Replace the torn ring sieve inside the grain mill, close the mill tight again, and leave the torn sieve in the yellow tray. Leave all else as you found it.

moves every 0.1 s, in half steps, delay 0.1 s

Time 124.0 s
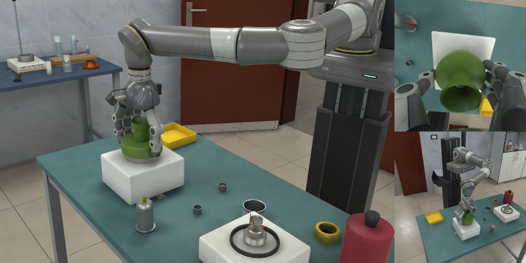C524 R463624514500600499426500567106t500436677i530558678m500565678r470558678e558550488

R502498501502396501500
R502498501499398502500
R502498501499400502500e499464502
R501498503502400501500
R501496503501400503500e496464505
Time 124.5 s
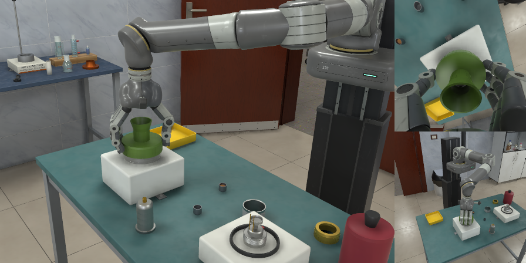C524 R463624514500600499403500475106t500435677i530558678m500565678r470558678e557539488

R501498503499398502500
R500498504499396502500e494458510
R498498504499396502500
R498496504500394500500e491458516
R498496504500394500500
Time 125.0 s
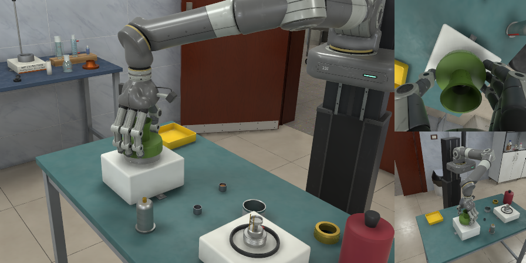C524 R463624514500600500468500405106t500436676i530558678m500565678r470558678e556528491

R497496503499396502500e487458521
R497498503499400502500
R497498503500424500500e484456528
R496498505500446500500e481452536
R496498505500454500500e482454538
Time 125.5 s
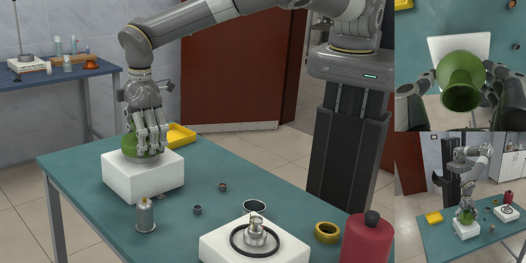C524 R463624514500600500558500418106t500436677i530558678m500565678r470558678e553517497

R496498505500456500500e478450547
R496500505500456500500e469436570
R496500505500456500500e462434588
R496498505498456499500e461444596
R496498505500454500500e463456597
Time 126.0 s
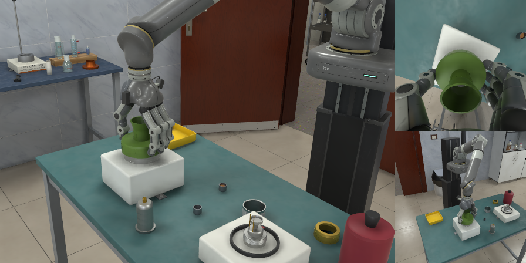C524 R463624514500600500589500455106t500436677i530558678m500565678r470558678e544498518

R497498503500454500500e463470595
R495498502498456499500t500529498i500484499m500482500r500484499e463482595
R495498502498468499500t500514500i500492500m500491500r500492500e473492571
Rt500499500i500500501m500500501r500500501
R495498502t500498500i500501500m500501500r500501500
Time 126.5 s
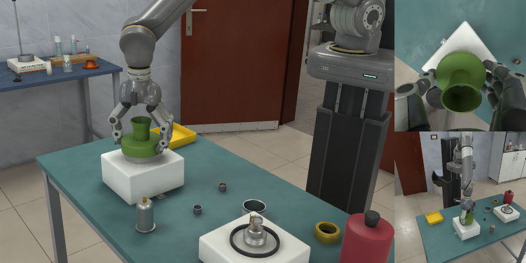C524 R463624514500600500600500491107t500436676i530559678m500566678r470559678e537493536

R495498502500502500500t500497500i500502500m500502500r500502500
R497498503t500496500i500502500m500502500r500502500
Rt500492500i500510500m500507500r500510500
Rt500492500i500512500m500509500r500512500
hold
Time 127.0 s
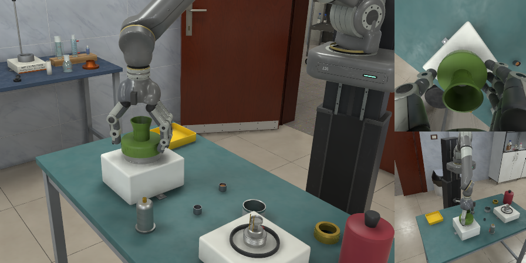C524 R462623514499600500600501491120t500430677i530567679m500573678r470567679e537493537

Rt500498499i500503499m500501499r500503499
Rm500496500r500499500
Ri500498500m500494500
Ri500499500
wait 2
R500500500500526500500e496500509
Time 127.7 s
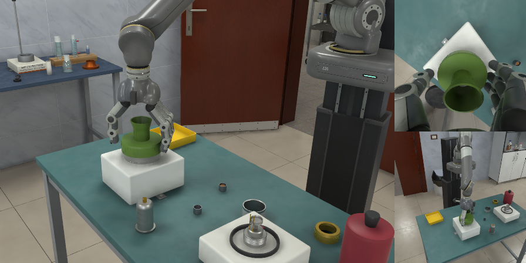C524 R462623514500600500600500490122t500427676i530572678m500572678r470572678e537493537

R500500500500556500500
R502500501500582500500
R503500497500602500500
R501500498500610500500
R500500500500612500500
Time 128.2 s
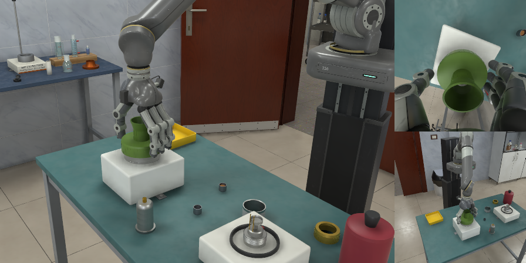C524 R462624514500600500569500428122t500427676i530571678m500572678r470572678e539494531

R500500500500612500500
R500500500500612500500
R500500500500610500500e517512457
R502500501500610500500
R503500499500610500500
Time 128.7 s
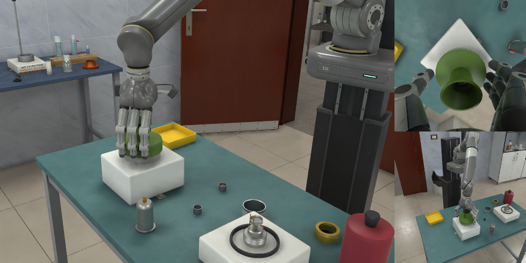C524 R462624514500600500478500402122t500427676i530571678m500572678r470572678e542496523

R501498498500610500500
R500500500500610500500e515524459
R500500500500612500500
R503500499500612500500
R500500500500610500500
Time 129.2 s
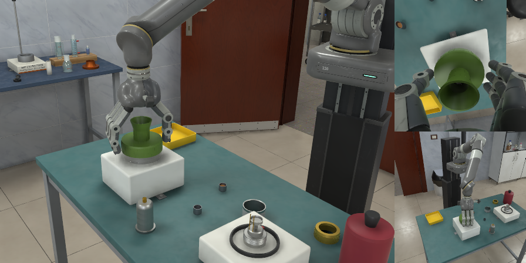C524 R463624514500600500404500474122t500427676i530571678m500572678r470571678e546502512

R500502500500610500500e516532461
R500500500499612502500
R501500498499610502500
R502500501500610500500e513538469
R502502501498608499500
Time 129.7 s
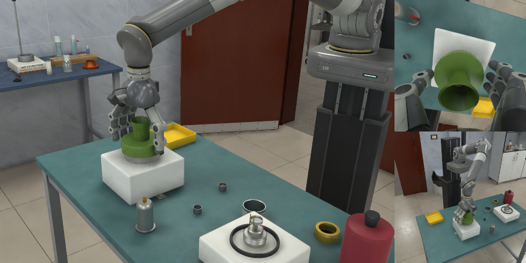C524 R463623514500600500440500580122t500427676i530571678m500572678r470571678e551513500

R500502500500606500500
R499500502500606500500e513542473
R500500500500606500500
R500500500500606500500
R501500498500604500500
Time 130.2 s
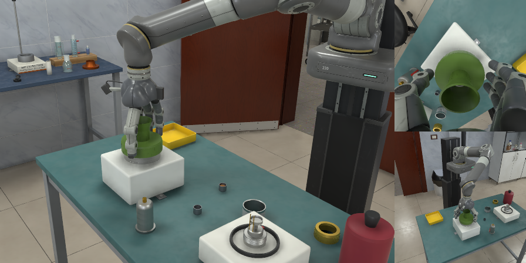C524 R463623514500600500539500592122t500427676i530571678m500572678r470571678e554524493

R502500501500604500500
R502502501500606500500e509546484
R500502500500602500500
R500500500500592500500
R500498500500576500500
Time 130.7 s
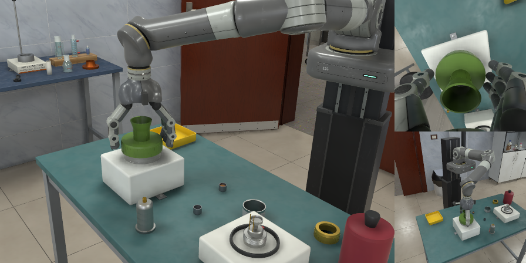C524 R463624514500600500597500526122t500427676i530571678m500572678r470571678e556533490

R500500500500556500500i500499500m500499500
R500502500500534500500t500508500i500490500m500491500r500492500
Rt500511500i500488500m500488500r500489500e501512498
R502500501500502500500t500511500i500488500m500488500r500489500
Rt500507500i500488500m500501500r500489500
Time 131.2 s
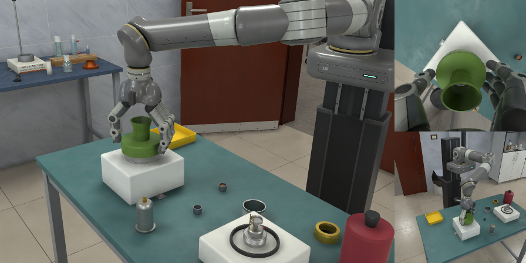C524 R463624514500600500598500480109t500433676i530562678m500566678r470563678e557538488

Rt500494500i500495500r500489500
Rt500497500i500499500m500498500r500501500
Rt500510501i500494500m500491501r500497500
Rt500524501i500488500m500484501r500490500
Rt500531499i500483499m500482500r500485499
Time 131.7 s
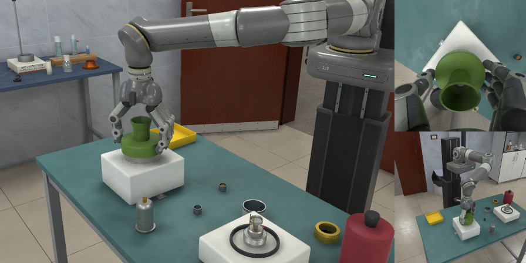C524 R463624514500600500598500480108t500433676i530558678m500565678r470558678e557538488

Rm500481500
Rt500532498i500480499m500477500r500482499
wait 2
R498500499500496500500
R497500501500480500500
R497498501500460500500
R497498501500438500500
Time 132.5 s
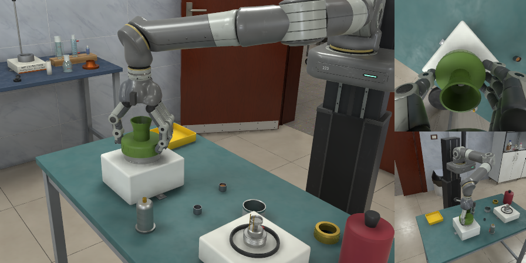C524 R463624514500600500599500486106t500435676i530556678m500564678r470557678e557538488

R497498501500418500500
R499498502500404500500e494464510
R497498501500396500500
R497498501500392500500
R497498501500392500500
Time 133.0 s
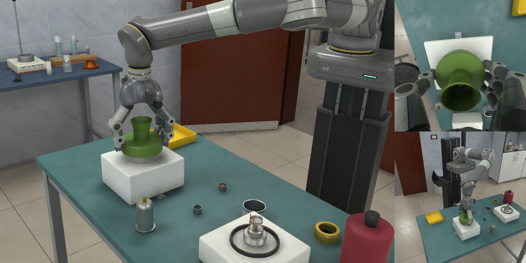C524 R463623514500600500572500569106t500435676i530556678m500564678r470557678e555526492

R497498501500392500500e491462518
R498498499500394500500
R497498501500394500500
R497498501500394500500
R497498501500394500500
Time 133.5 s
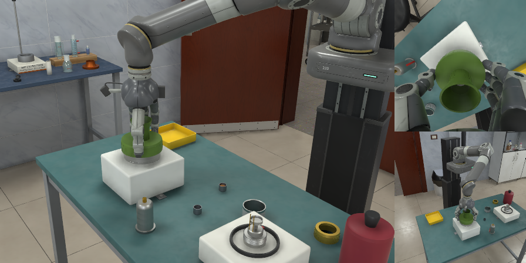C524 R463623514500600500478500598106t500435676i530556678m500564678r470556678e552514498

R498498499500392500500e489468526
R498498499500392500500
R498498499500394500500
R500498500500394500500
R500498500500394500500
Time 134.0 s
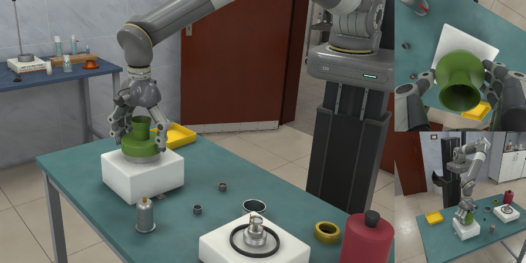C524 R463623514500600500409500541106t500434676i530556678m500563678r470556678e549507505

R500498500500394500500
R499498502500394500500e489476532
R499498502500394500500
R499498502499394502500
R499498502499396502500
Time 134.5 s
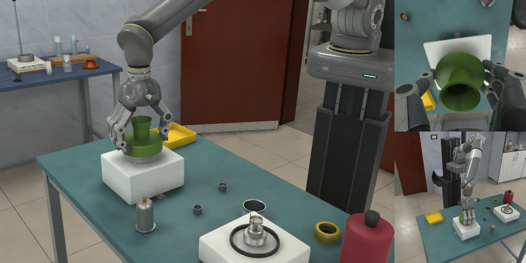C524 R463623514500600500425500434106t500434676i530556678m500563678r470556678e545498517

R499498502500396500500
R499498502500394500500e487486536
R499498502500394500500
R499498502500396500500
R497498501499396502500
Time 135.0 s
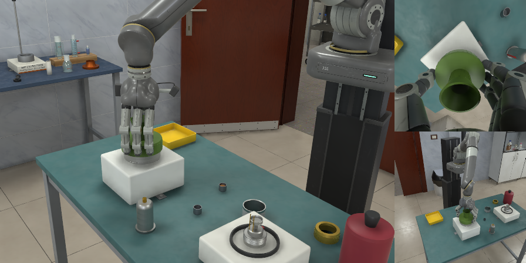C524 R463623514500600500518500402106t500434676i530556678m500563678r470556678e541494527

R497498501499394502500
R497498501500396500500e488494534
R497498501500402500500
R497498501500412500500
R497498501500430500500e484500545
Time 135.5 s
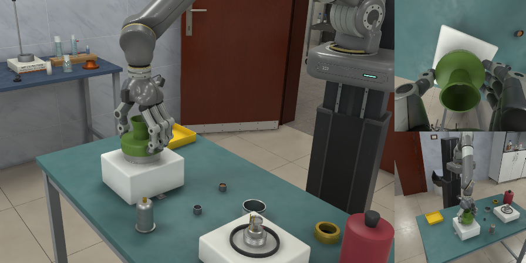C524 R463623514500600500588500453106t500434676i530556678m500563678r470556678e538492535

R497498501500452500500e484500550
R497494501500476500500
R497492501e497496518
hold
hold
